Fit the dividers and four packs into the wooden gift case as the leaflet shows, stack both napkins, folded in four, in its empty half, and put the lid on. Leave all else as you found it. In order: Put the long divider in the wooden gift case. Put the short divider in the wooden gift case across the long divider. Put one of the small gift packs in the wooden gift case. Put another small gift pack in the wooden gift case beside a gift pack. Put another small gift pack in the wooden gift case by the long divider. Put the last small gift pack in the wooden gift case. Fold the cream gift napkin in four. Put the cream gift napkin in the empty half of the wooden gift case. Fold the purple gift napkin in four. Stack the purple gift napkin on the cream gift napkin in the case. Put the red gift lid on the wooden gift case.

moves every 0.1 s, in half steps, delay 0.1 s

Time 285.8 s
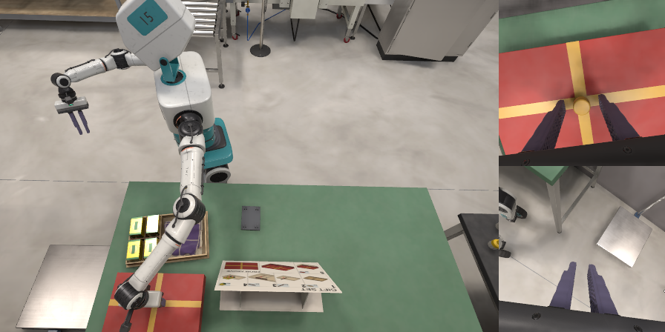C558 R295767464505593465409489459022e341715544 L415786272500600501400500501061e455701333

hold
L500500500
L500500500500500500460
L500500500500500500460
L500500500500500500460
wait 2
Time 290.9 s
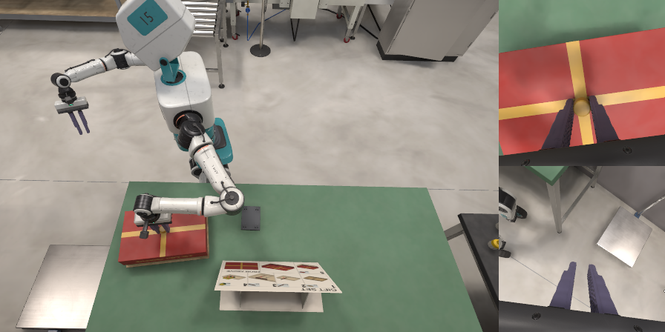C558 R295767464505593465409489459022e341715544 L414778341500600500401500488029e489712345

L500510502e500508502
L500510500
L500510500
L502510500
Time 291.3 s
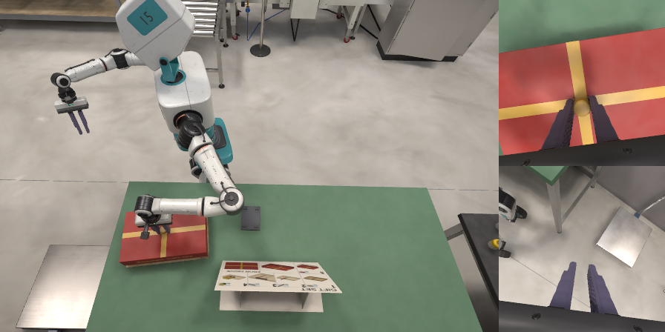C558 R295767464505593465409489459022e341715544 L414781341500600500401500488029e489713345

L500510500
L500510500
L500510500
L500508500
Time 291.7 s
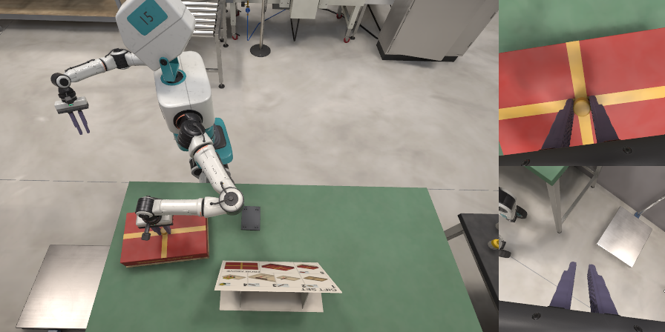C558 R295767464505593465409489459022e341715544 L414784341500600500401500488029e489713345

L500508500
L500510500
L500510502
L500500500
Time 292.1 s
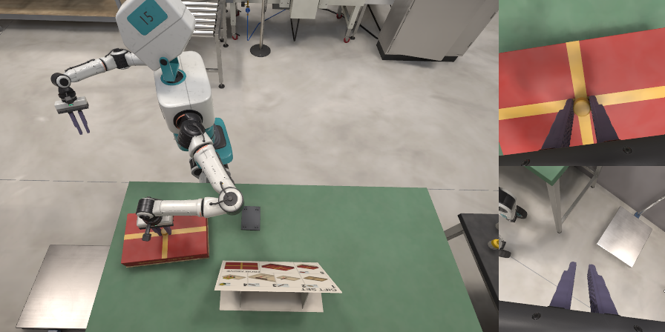C558 R295767464505593465409489459022e341715544 L414785341500600500401500488029e489712345

hold
hold
hold
hold
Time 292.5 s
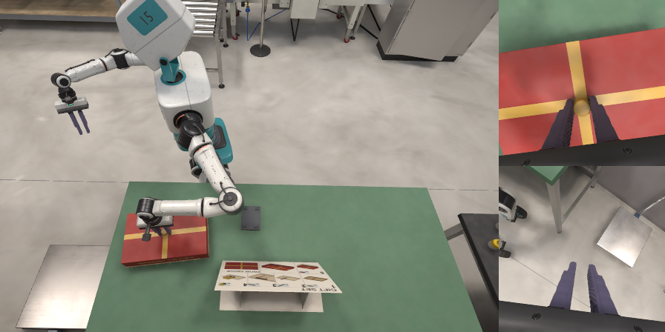C558 R295767464505593465409489459022e341715544 L414785341500600500401500488029e489712345

hold
R500500500500500500540 L500500502500500500517
R500500500500500500540
R500500500500500500540
R500500500500500500540
R500500500500500500536
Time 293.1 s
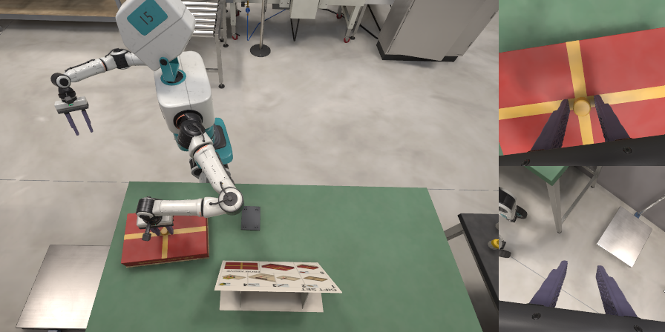C558 R295767464505593465409489459062e341715544 L414785341500600500401500488046e489712345

hold
hold
hold
hold
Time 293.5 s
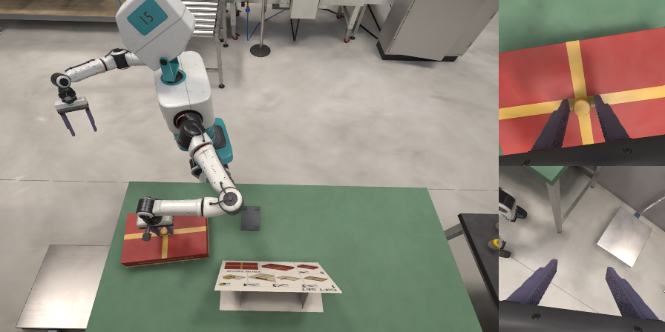C558 R295767464505593465409489459090e341715544 L414785341500600500401500488046e489712345

hold
L500482500500500500506
L500460500500500500517
L500436500
L500422500500500500528e496504498
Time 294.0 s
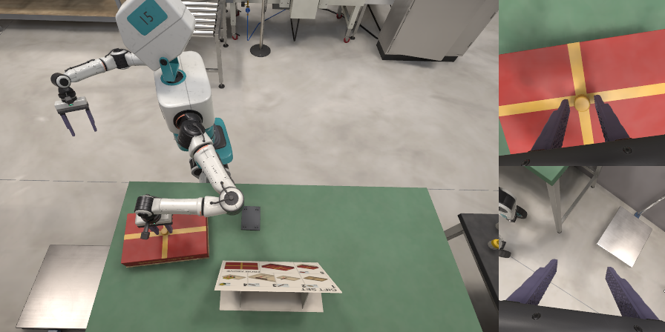C558 R295767464505593465409489459090e341715544 L414779341500600500401500488051e489712345

L500416500e488504494
L500414500502500500511e482490490
L500414500e484476488
L500420500500500498505e484470486
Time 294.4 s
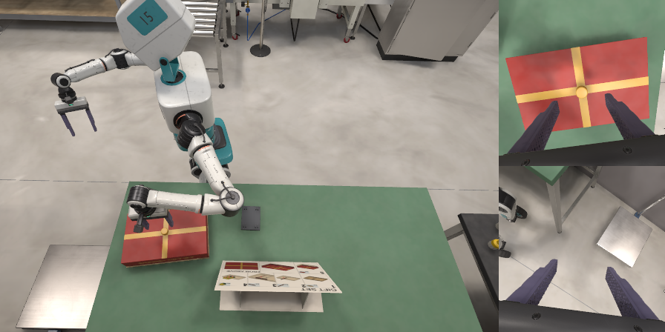C558 R295767464505593465409489459090e341715544 L414760341499600500401499488085e488712344

L500438500e486472488
L500458500e490480492
L500480500e494490496
hold
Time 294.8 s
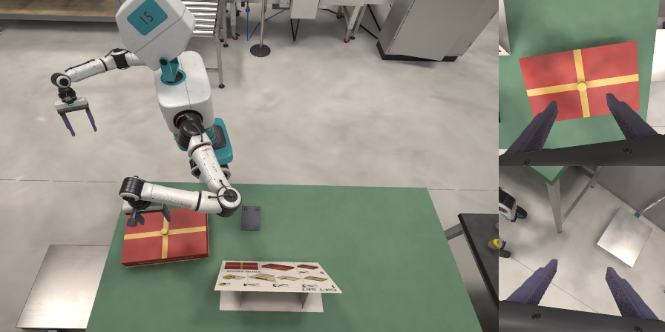C558 R295767464505593465409489459090e341715544 L414748341500600500401500488090e485706342

L500500500
hold
hold
hold
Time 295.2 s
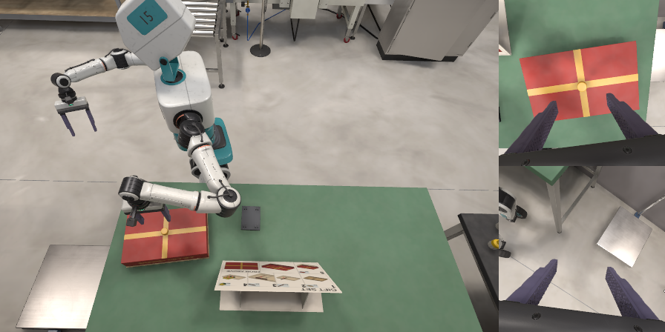C558 R295767464505593465409489459090e341715544 L414748341500600500401500488090e485706342

hold
hold
hold
hold
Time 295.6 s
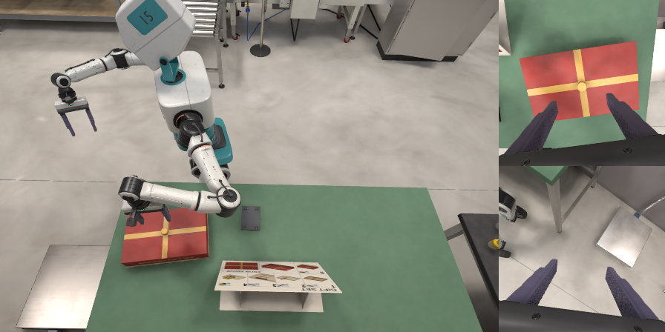C558 R295767464505593465409489459090e341715544 L414748341500600500401500488090e485706342

done
